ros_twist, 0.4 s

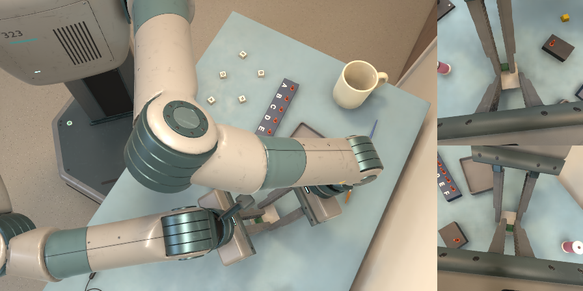R 543 311 41, -7 56 -82, 99 13 0, 17. L 533 336 16, 7 -51 -86, -99 -13 0, 40. Camera 663 190 895, -33 9 -94, 26 97 0

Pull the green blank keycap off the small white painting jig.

right_twist: {linear: {x: 0.000, y: -0.002, z: 0.044}, angular: {x: 0.00, y: 0.00, z: 0.00}}
right_gripper: {position: 0.000}
left_twist: {linear: {x: 0.000, y: 0.001, z: -0.001}, angular: {x: 0.00, y: 0.00, z: 0.00}}
left_gripper: {position: 0.000}
